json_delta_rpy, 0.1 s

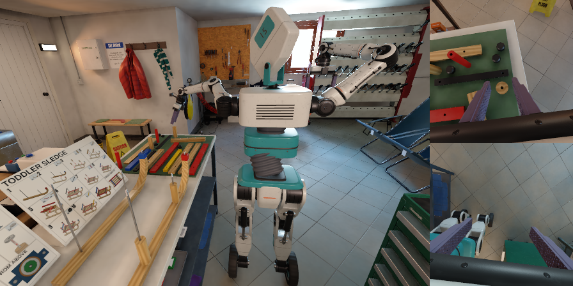R 320 -300 366, 0 0 -100, 0 -100 0, 128. L 466 712 144, 0 42 -91, 100 -1 0, 48. Base. Camera -974 122 602, 90 16 -40, 16 -99 -4

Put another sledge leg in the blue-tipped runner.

{"left": {"position": {"x": -0.4, "y": 0.4, "z": -13.1}}}
